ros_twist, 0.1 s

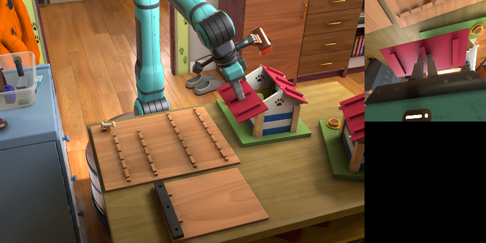R 639 33 192, 9 35 -93, -97 24 -1, 11. Camera 1525 -630 839, -73 39 -56, 47 88 -1

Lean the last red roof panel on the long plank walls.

twist: {linear: {x: -0.128, y: 0.183, z: 0.023}, angular: {x: 0.28, y: -0.05, z: -0.03}}
gripper: {position: 0.000}
